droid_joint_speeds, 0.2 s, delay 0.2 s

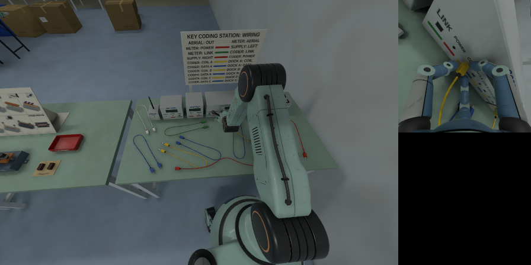R joints 7 55 110 2 -46 61, 629 -85 52, 81 -13 -57, 14 -90 41, 28, tips 0 -23 146, 18 11 145, -20 11 146. Torso joints 307. Base. Head -11 56. Camera 39 196 767, 54 -11 -83, -19 -98 0

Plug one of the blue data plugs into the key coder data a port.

[0.15, -0.44, 0.40, -0.09, 0.18, 0.04, 0.79, 0.000, 0.000, 0.000, 0.000, 0.000, 0.000, 0.000, 0.000, 0.000, 0.000, 0.000, 0.000, 0.00, 0.00, 0.00]
